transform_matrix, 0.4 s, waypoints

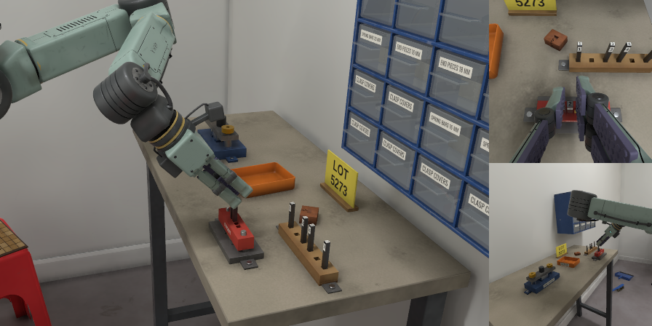R 531 -347 100, 65 -23 -73, -33 -94 0, 13. Base. Camera 22 -990 508, 58 71 -40, 78 -62 3
matrix: 0.686 -0.330 0.649 0.531 -0.239 -0.944 -0.228 -0.347 0.688 0.002 -0.726 0.100; gripper: 0.013
base: 0.000 0.000 0.000

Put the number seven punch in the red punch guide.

matrix: 0.682 -0.330 0.652 0.536 -0.238 -0.944 -0.229 -0.369 0.691 0.001 -0.723 0.119
